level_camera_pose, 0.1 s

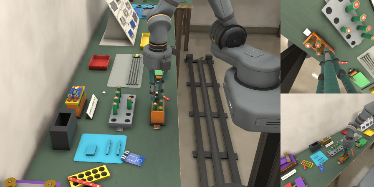R 59 686 1058, -1 100 1, -100 -1 9, 17. Base. Camera 762, 0 54 84, 100 0 0
R515671515499600501400499509017 B500500500

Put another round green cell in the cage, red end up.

R515671515499600501400499509032
